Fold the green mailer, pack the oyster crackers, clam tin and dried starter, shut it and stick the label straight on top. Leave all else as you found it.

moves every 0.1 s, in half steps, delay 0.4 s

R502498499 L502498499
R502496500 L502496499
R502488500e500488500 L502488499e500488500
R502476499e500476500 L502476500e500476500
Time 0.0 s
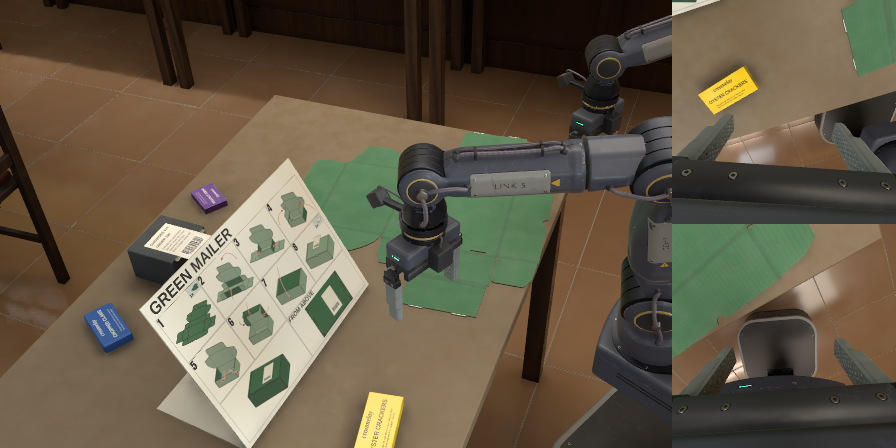C540 R609745585500600500575500566110e681657576 L515721470500600500575500566110e593656462

R502464499e500464500 L502464500e500464500
R502456499e502460500 L504454499e500460500
R502448500e504456499 L504444499e502456500
R504448501e502456499 L502446499e500456500
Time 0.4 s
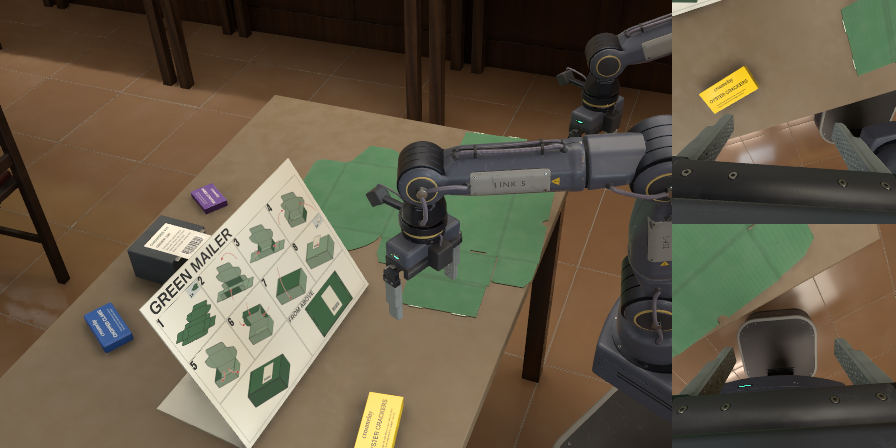C540 R609743585500600500575500566110e681656576 L515719470500600500575500566110e593656462

R502450500e502456499 L502450500e500456500
R502458499e500458500 L502458500e500458500
R502458499e500458500 L502458499e500458500
R502458499e500458500 L502456499e500458500
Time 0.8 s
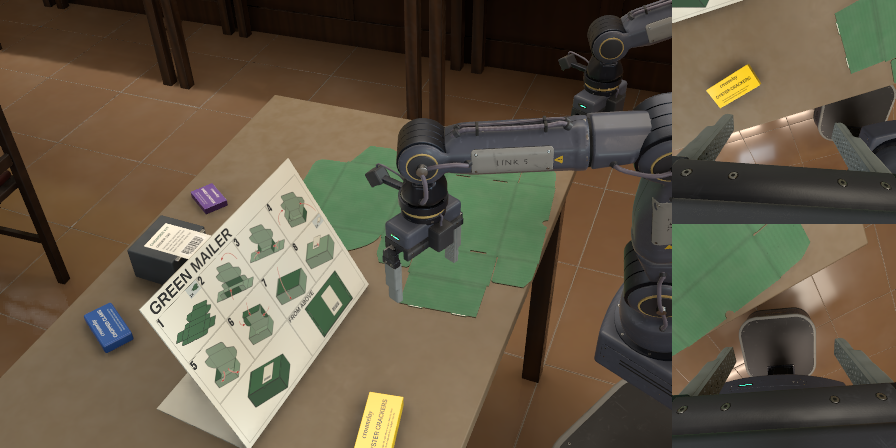C540 R609734585500600500575500566110e682648576 L515709470500600500575500566110e593648462

R502458500e500458500 L504458501e500458500
R502458500e500458500 L504458501e500458500
R502454500e500456500 L502454499e500456500
R502454499e500456500 L502452499e500456500
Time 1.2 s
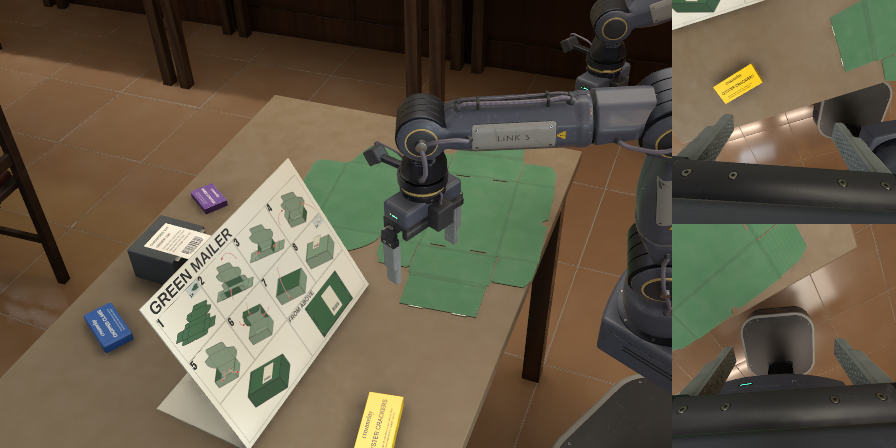C540 R609724585500600500575500566110e682639576 L515700470500600500575500566110e593639462

R502456499e500456500 L502454499e500456500
R504458499e500456500 L502456500e500456500
R504456499e500456500 L502456499e500456500
R502456500e500456500 L504456499e500456500
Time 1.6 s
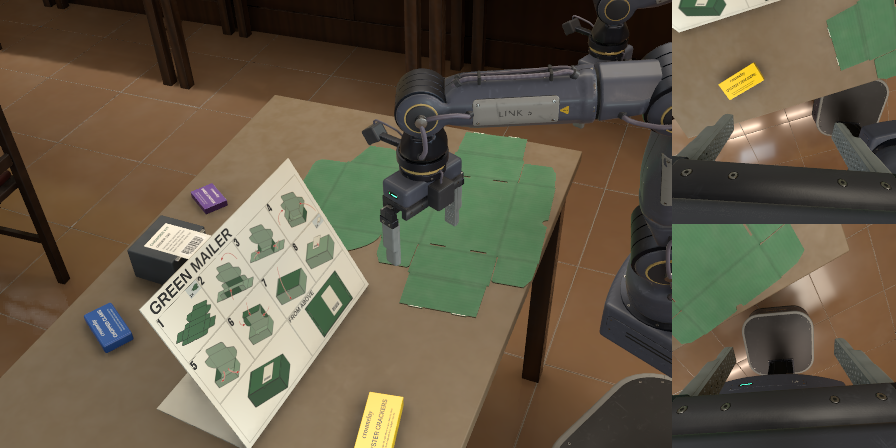C540 R609715585500600500575500566110e682630576 L515691470500600500575500566110e593630462

R502454500e500456500 L504454499e502456500
R502458499e500458500 L504456501e500458500
R502460499e500458500 L502460500e500458500
R502466499e498458501 L502466499e500458500
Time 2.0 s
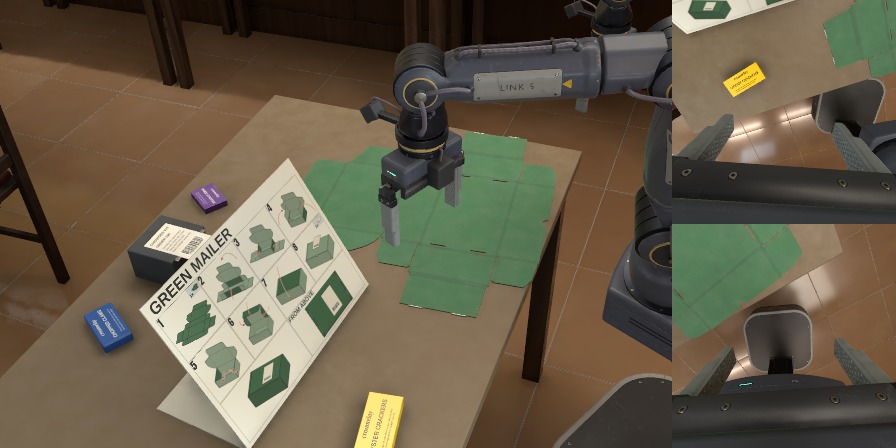C540 R609706585500600500575500566110e682621576 L515682470500600500575500566110e593621462

R504476501e496466501 L502476499e500466500
Re498482501
hold
R502498499
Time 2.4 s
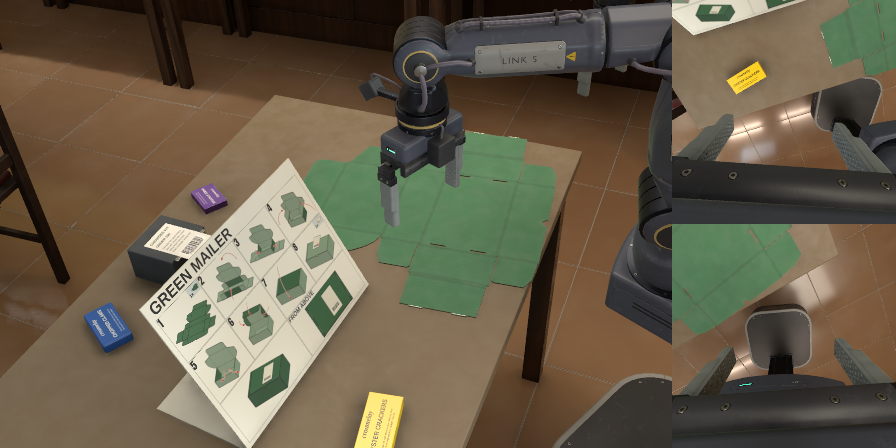C540 R609698585500600500575500566110e682612576 L515673470500600500575500566110e593612462

hold
hold
hold
B501500507
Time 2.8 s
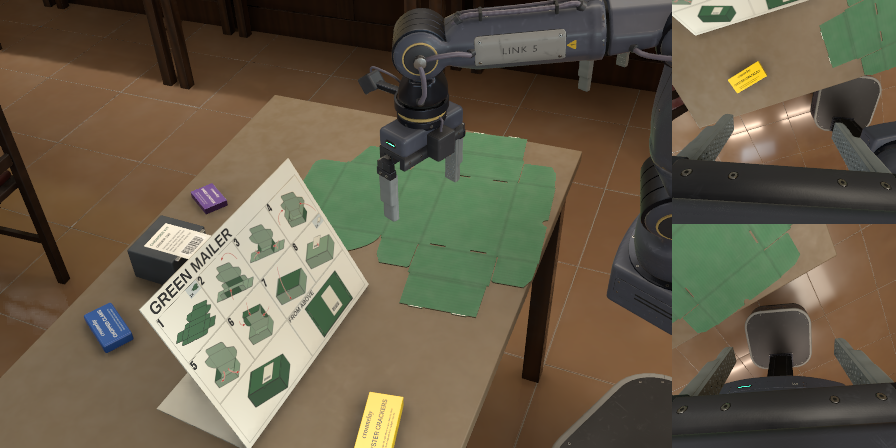C540 R609696585500600500575500566110e681607576 L515672470500600500575500566110e592607462

B503501519
B506502534
B508502548
B510502561
B511503567
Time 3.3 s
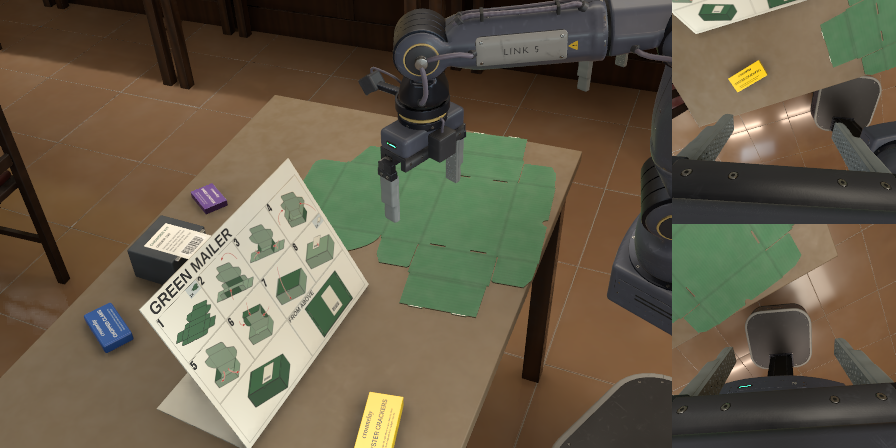C540 R608696584500600500574500567110e681607576 L515671468500600500574500567110e593607462

B512504574
B512504575
B512504575
B511503569
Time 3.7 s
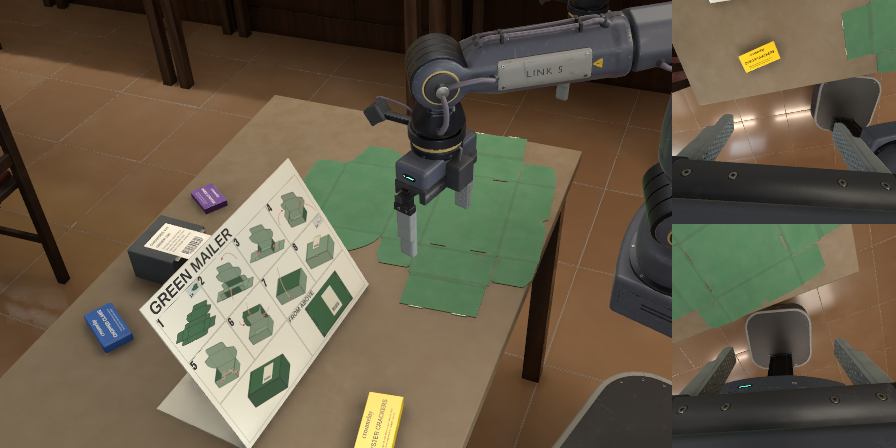C540 R594696578500600500564500577110e669607580 L519671449500600500564500577110e596607455

B510503562
B508502552
B506502538
B503501523
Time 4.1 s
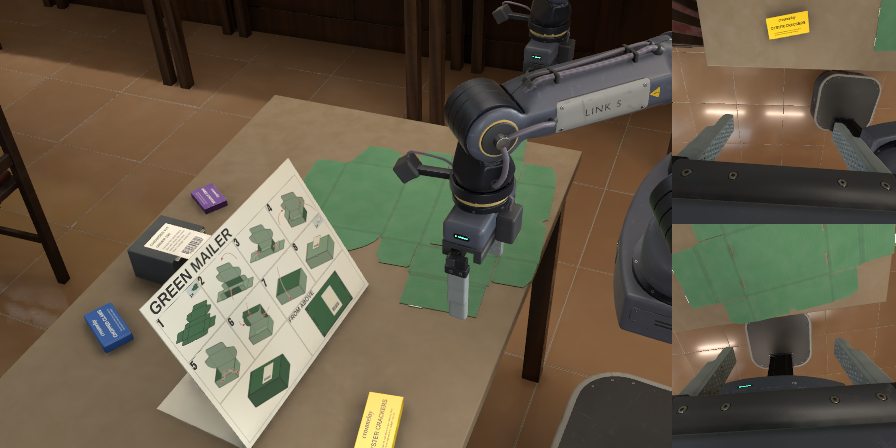C540 R575696565500600500546500589110e647607583 L529671423500600500546500589110e603607446

hold
hold
hold
hold
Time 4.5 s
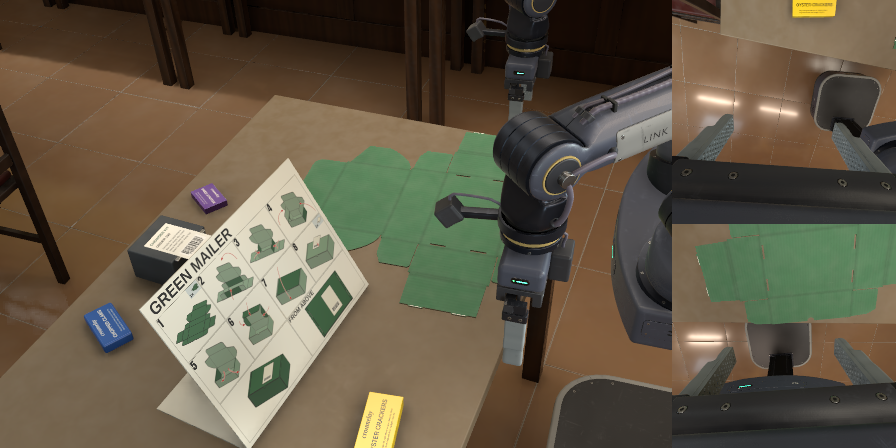C540 R565696554500600500533500594110e632607583 L539671408500600500533500594110e610607440

hold
hold
R497512522500500500493 L498510524500500500495
R491526547500500500482 L491526547500500500487
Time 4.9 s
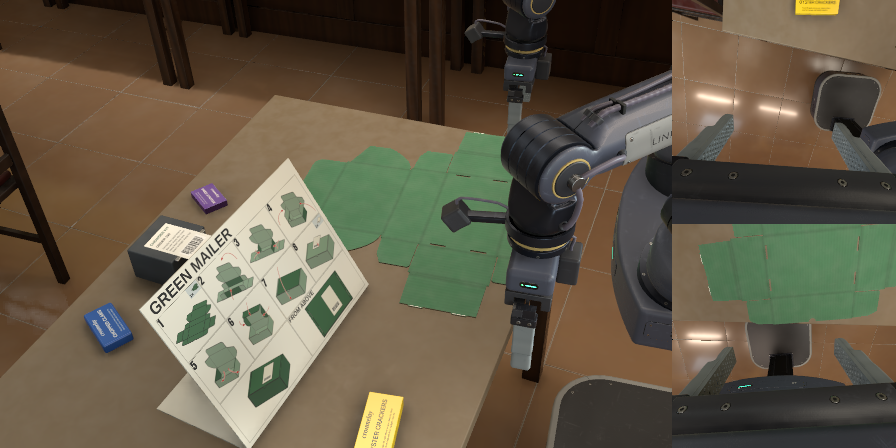C540 R564696554500600500532500595110e631607582 L540671407500600500532500595110e611607439

R484540572 L484540574
R482548584500500500473 L481548588500500500484
R480554592 L478552598
R479554596500500502488 L476554597500500502492
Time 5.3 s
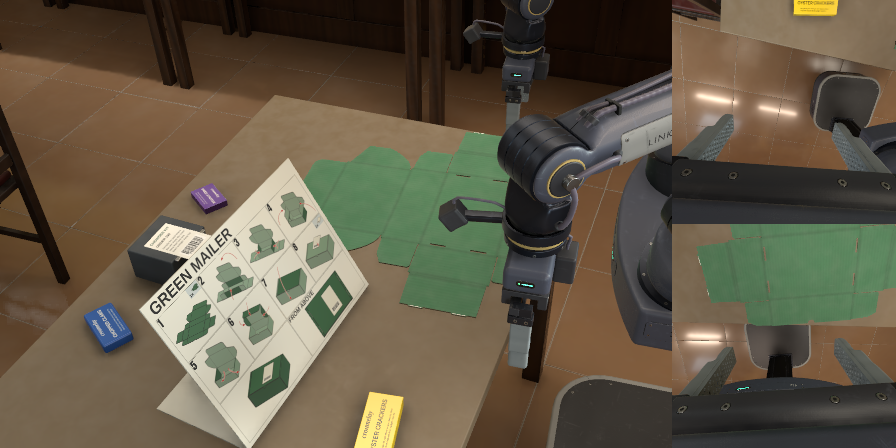C540 R563698557500600500532500595110e630608582 L539673410500600500532500595110e611607439

R479554596 L478554598
R479554596500500502488 L478554598502500500491
R477554595502500500500 L478554600
R477554595502500500488 L476556599500500500492
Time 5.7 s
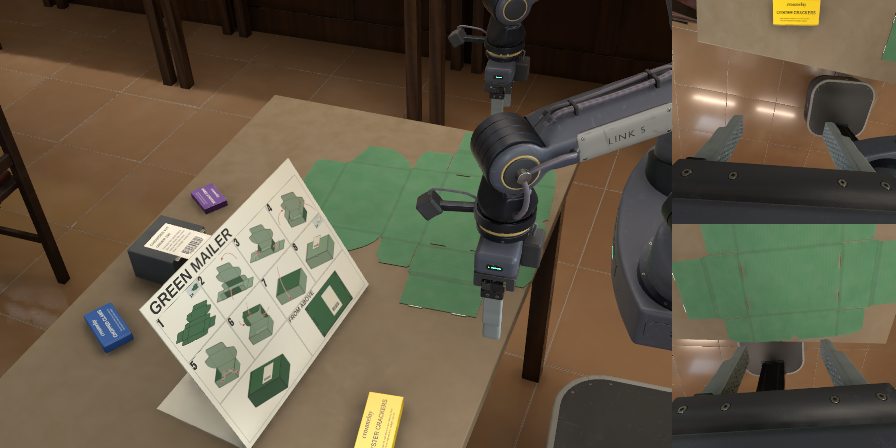C540 R559708574501600500533500595073e626610586 L534684428501600500533500595083e610607439

R480554592 L477554595
R479554594500502502488 L478554598501500502491
R479554596 L478554598
R477554595502500500488 L478554598502502500492
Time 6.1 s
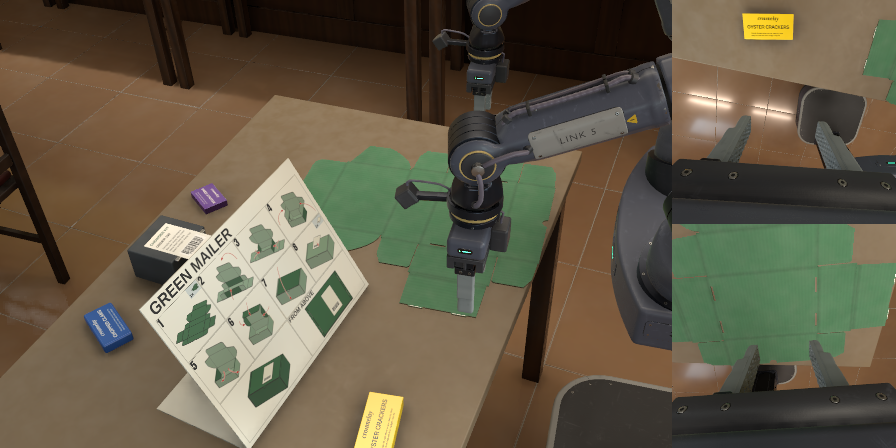C540 R554720594500600500532500595048e618615592 L529695449501600500532500595066e602608438

R477554593 L477554595
R478554591500500500490 L477554595500500500491
R479554594 L476556597
R478552589501500502494 L477554595500500502492
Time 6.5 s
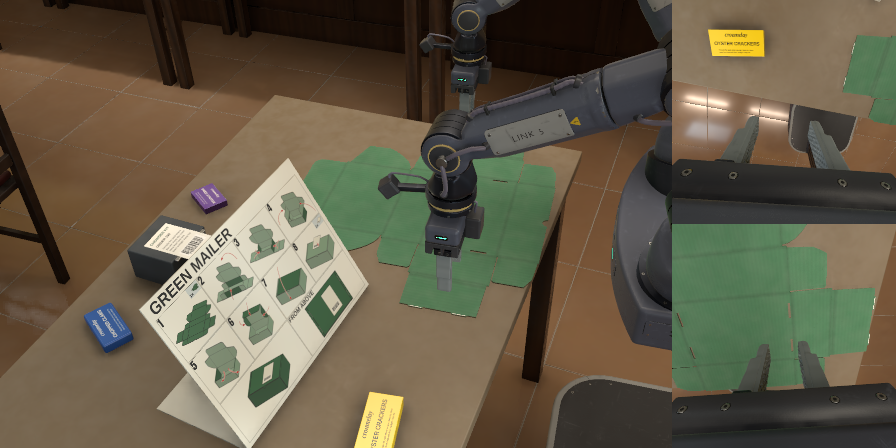C540 R549731614500600499533501594024e610623600 L524707469500600500532500595049e589611440

R482542576501500502500 L476556597
R486532556 L478554598501500502492
R493516529 L477552593
L477556595502500500491
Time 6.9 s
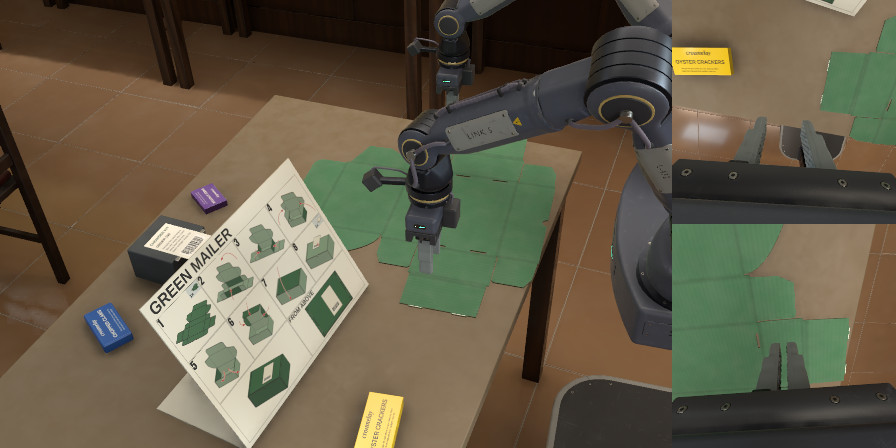C540 R544743633501600499533500594000e602635609 L518719489501600499533500594032e573617449

L477556593
L477554593500500500495
L477552593e458566572
L478552591501502502494
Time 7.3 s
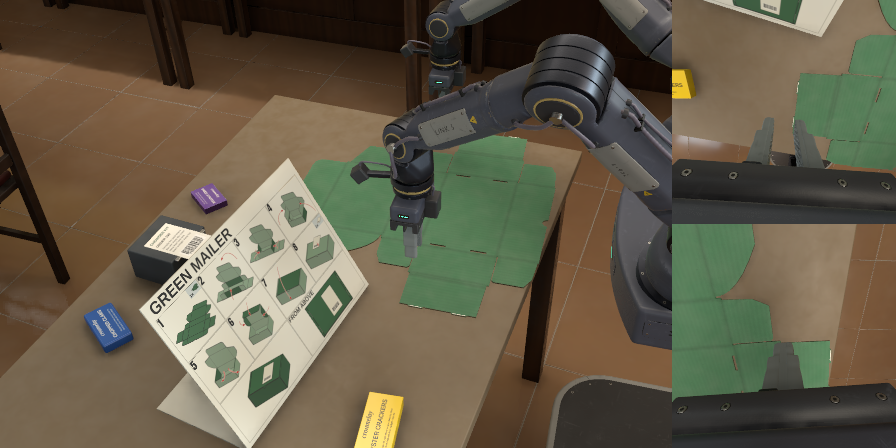C540 R541749644500600499533500594000e599645614 L513731510500600500533500595015e559625462

L482544576
L486532556
L492518531
hold
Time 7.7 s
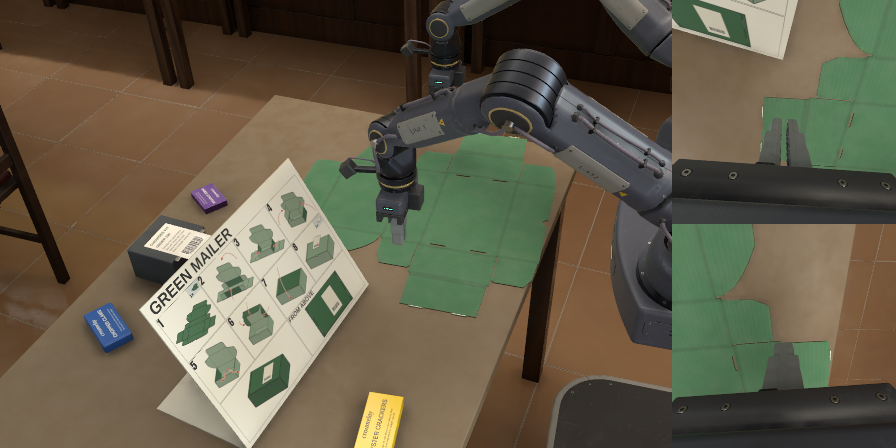C540 R541749644500600500533500594000e599645614 L508743530501600499533501595000e549637478

L500498498
hold
L500498498
hold
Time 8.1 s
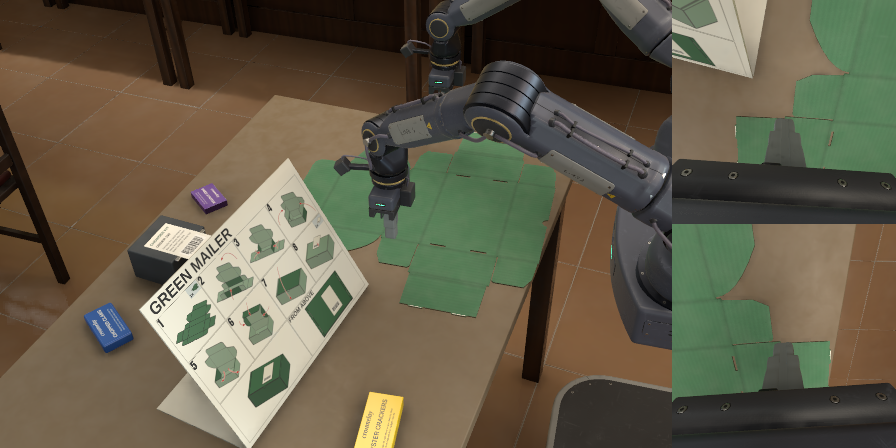C540 R541749644500600500533500594000e599645614 L505749540500600499533500594000e546647488

hold
R503496497 L501496496
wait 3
R500520498 L500520498
R499544498 L500544498
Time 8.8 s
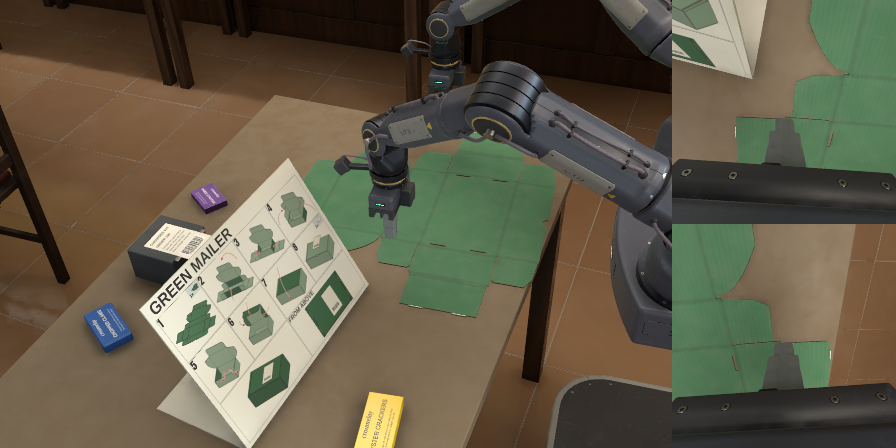C540 R541749643500600500533500594000e599645614 L505749540500600500533500594000e546647488

R499566498 L500568498
R499572498 L500576498500498500500
R499564496 L500566498
R499546496502500500500 L500548498
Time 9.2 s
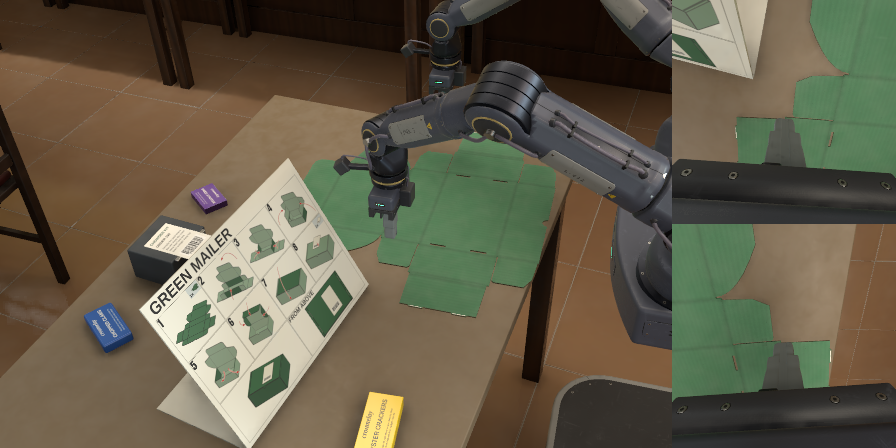C540 R541750643500600500533500594000e598646614 L505750540500600500533500594000e545647488

R500530498 L500532498
R502520499 L502522499
R502514499 L502514499
R501510496 L500510498
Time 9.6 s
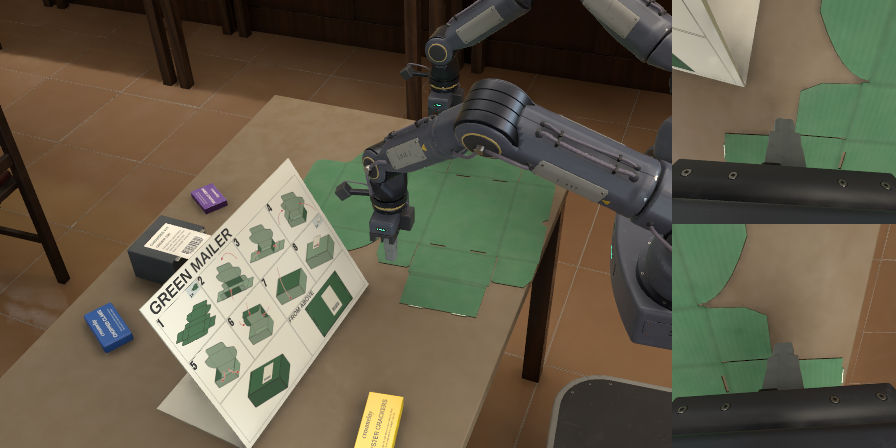C540 R540765643500600499533500594000e594655616 L505765540500600500533500595000e542656492

R500508498 L500508498
R500506498 L502508499
R502506499 L502508499
R500506498 L502508499
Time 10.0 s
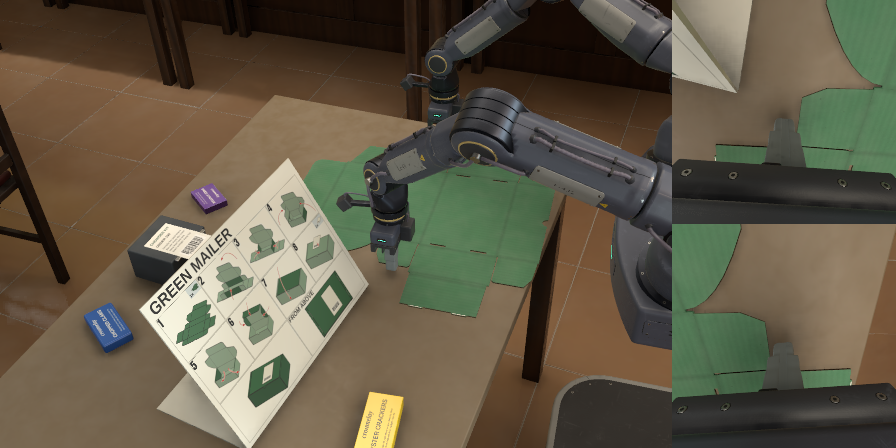C540 R540770643500600500533500594000e592658617 L505770540500600500533500595000e541660493

R502504499
hold
hold
R500500492 L503500505
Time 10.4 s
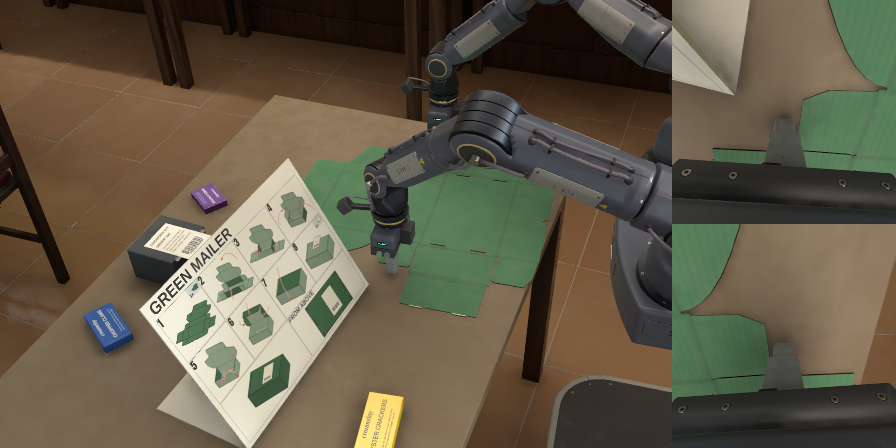C540 R540772643500600500533500594000e592659617 L505772540500600500533500595000e541661494

R497498485 L505500512
R496498483 L506498516
R497496485 L509496513
R507496487 L514496503
R514496487 L519496498
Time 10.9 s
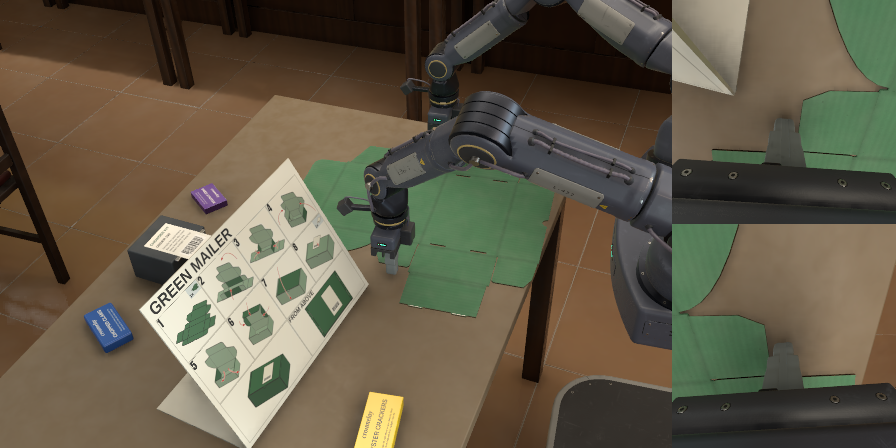C540 R540772643500600500533500594000e592660617 L505772540500600500533500595000e541662494

R510496492 L517496504
R505496497 L512496509
L506488510
L504480507
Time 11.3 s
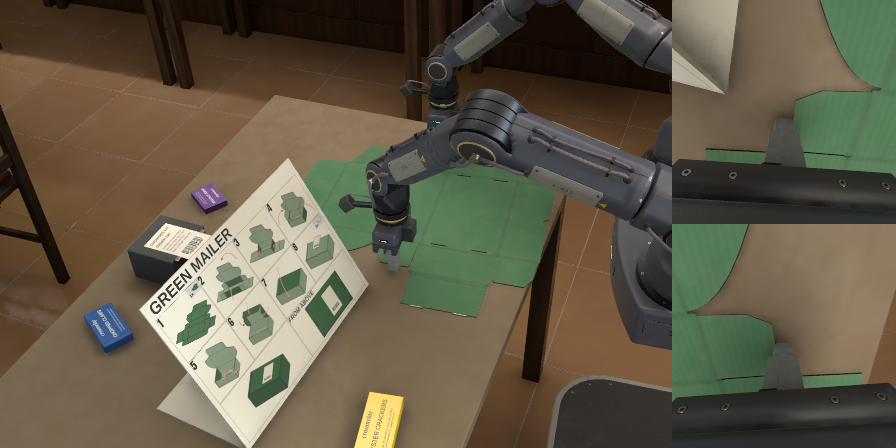C540 R540772641500600501533499594000e591659616 L506772542500600499532501595000e542661495

L504468507
L505460512
L509452521
L513452530
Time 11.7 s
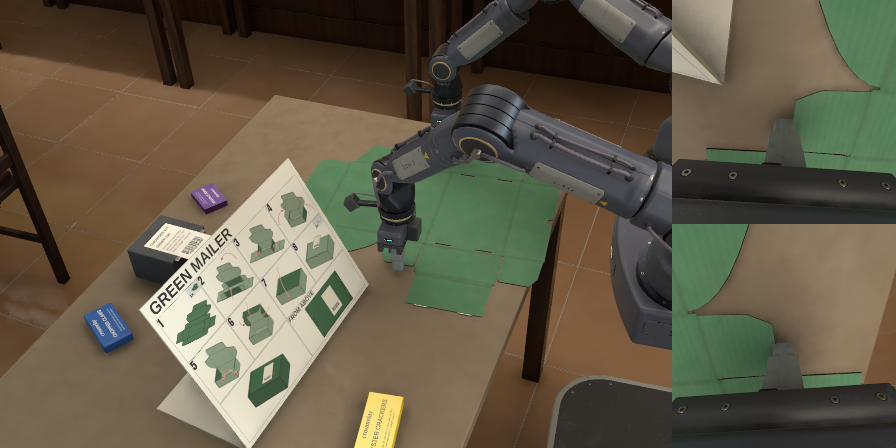C540 R542772641500600501533499594000e592658616 L508772542500600499532501595000e542660496

L518454544504500499500
L522462555507500498500
L525474566514502495500e501508513
L528490571518502494500e494518507
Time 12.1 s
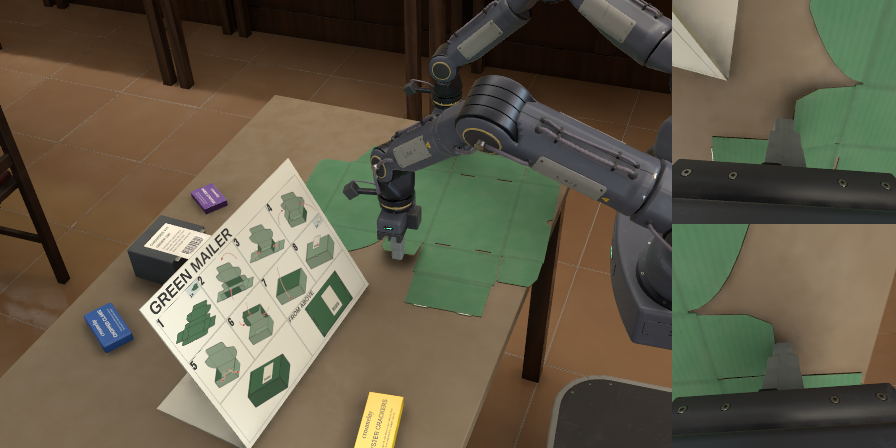C540 R542772641500600501533499594000e592657616 L508765544500600499532501595000e544655495

L525506566520500493500
L524518561520500493500
L523534557522500493500
L521544550520500495500
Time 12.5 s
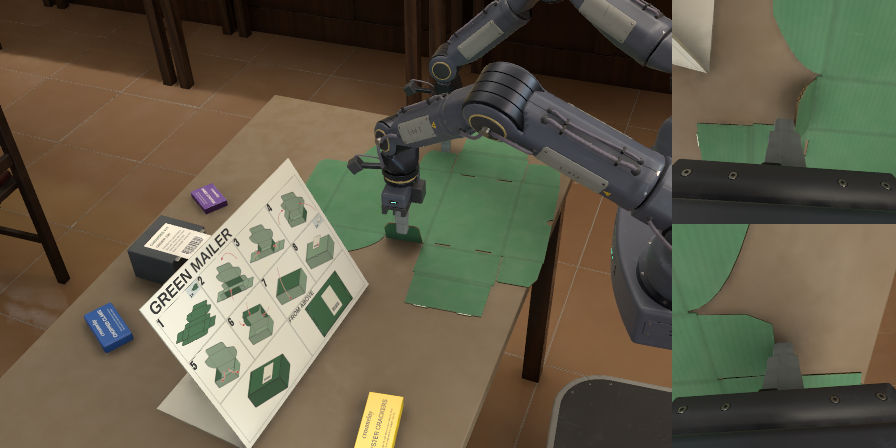C540 R542772641500600501533499594000e592658616 L512756554501600503533497594000e546653498

L514548536515500496500
L509544523509500496500
R499498494 L506534510
R498496491 L503522503502500500500
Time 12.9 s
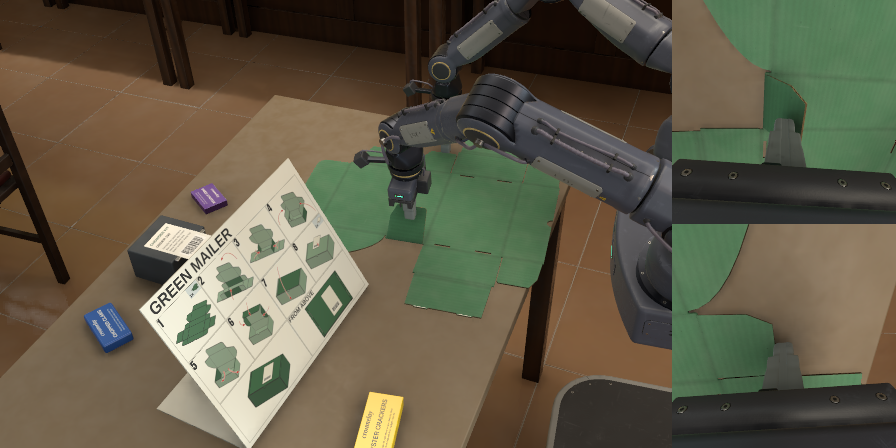C540 R542772640500600500533500594000e592658616 L516760568506598517532482593000e544659500

R498488489 L502510500
R498480489
R497470487
R496462485
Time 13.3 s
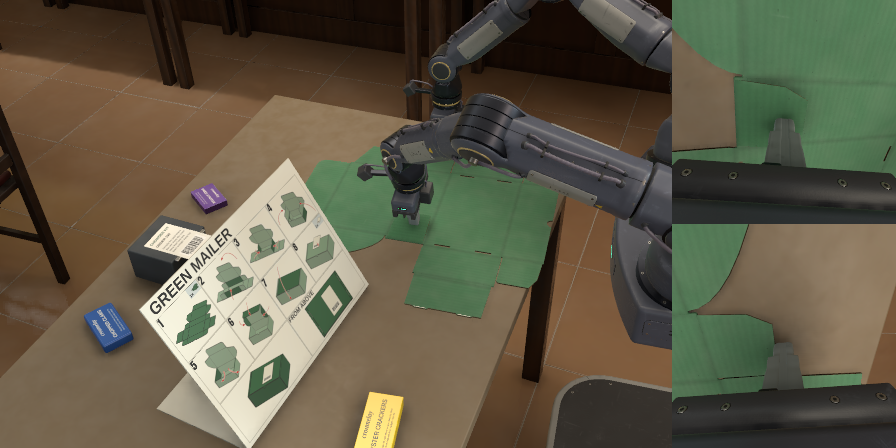C540 R542772640500600500533500594000e592657616 L518769573509597524531474591000e542667502

R494456476
R490454465
R485456451496500501500
R482464440493500502500
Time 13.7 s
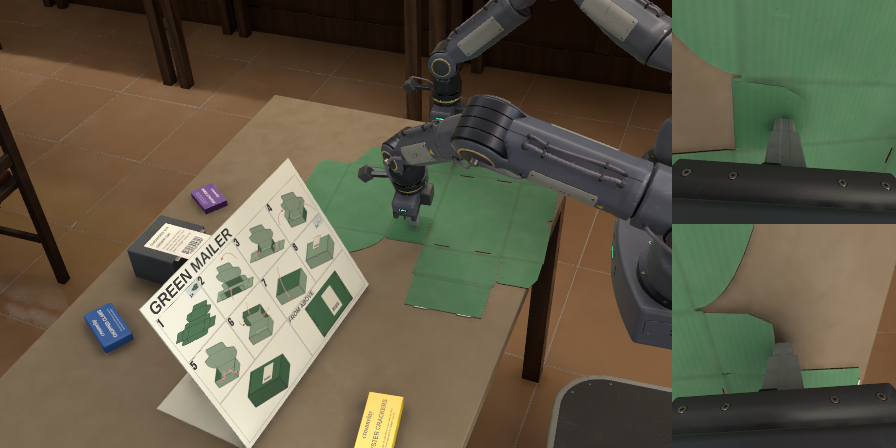C540 R541768639500600501533499594000e592655615 L519770573509597524531474591000e543668502

R476478428487500503500
R475492426482500506500
R478506431480500507500
R479518435480500507500
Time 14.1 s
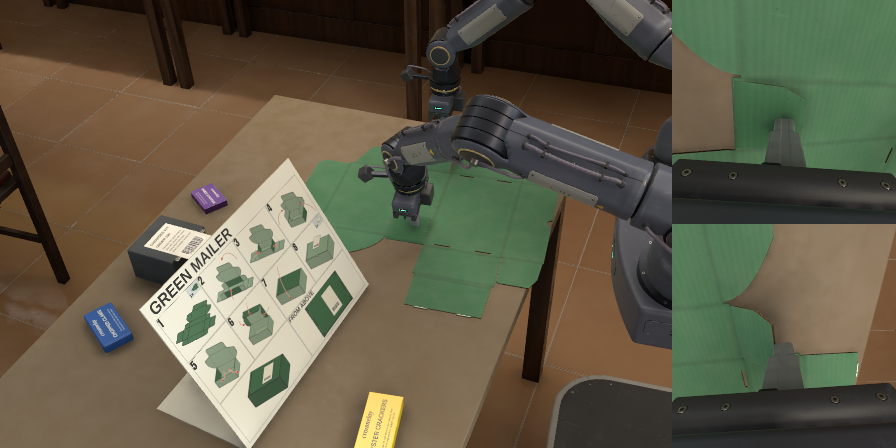C540 R540759635500600501533499594000e594648611 L519770573509597524531474591000e542668502

R480534438480500507500
R484544447482500508500
R489550460486500505500
R494546474491500502500
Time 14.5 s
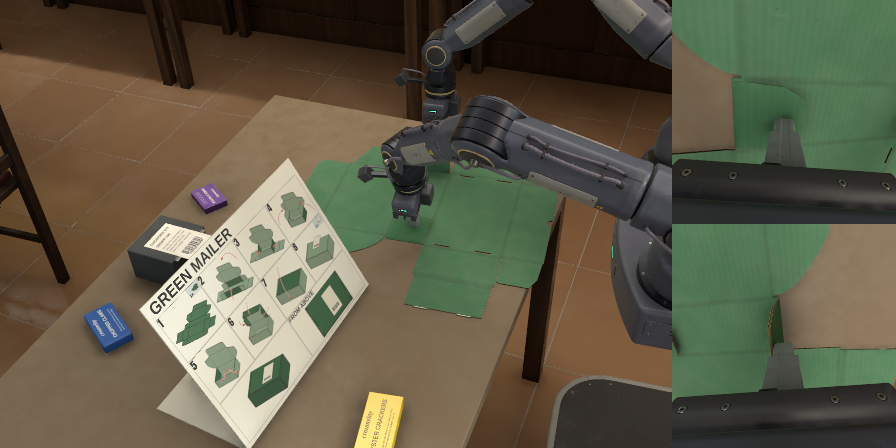C540 R535757621496599490533510594000e593646610 L519770573509597524531474591000e542668502

R495534486
R498520493498500501500
R500510498
R500506498
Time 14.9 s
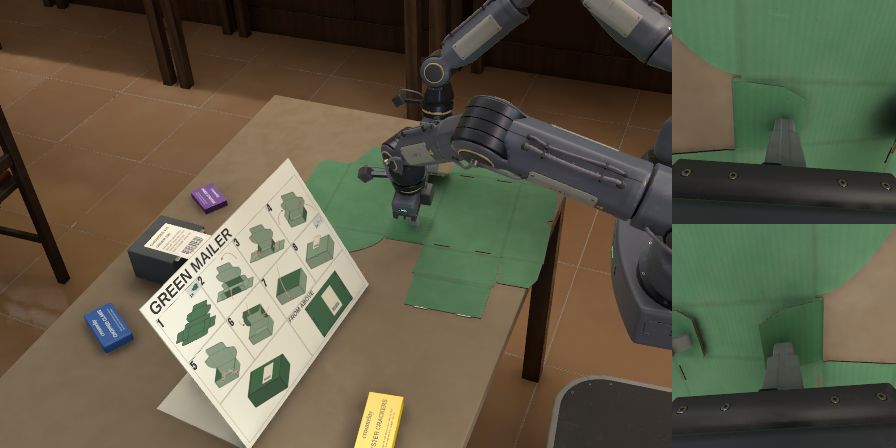C540 R531765609492597478532524592000e591654613 L518770573509597524531474591000e542668502

hold
R500502498 L502504499
R503482503504500499500 L501482494496500501500
R506454510509500498500 L499454487491500502500
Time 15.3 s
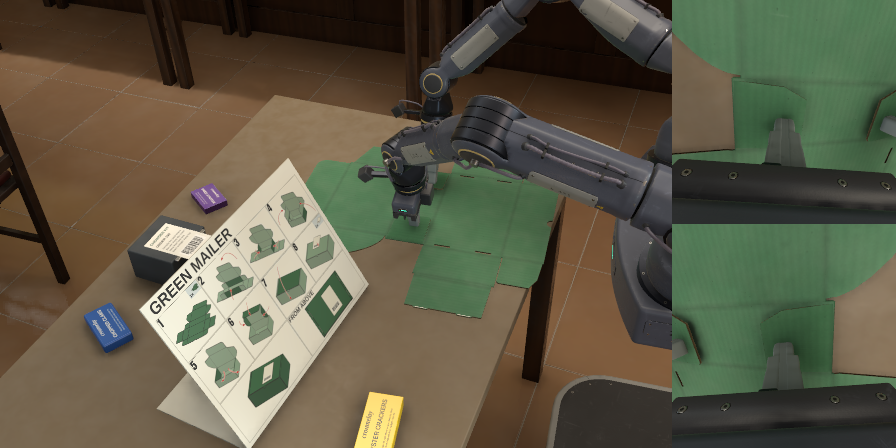C540 R530770608491597475532526591000e590657613 L518770573509597524531474591000e542668502

R509418523517500496500 L494420476486500507500
R519402531522500493500 L493402461482500508500
R539410536520500493500 L505410444480500507500
R561432536518500492500 L525432430480500505500
R587462530514500495500e552444498 L552462422486500505500
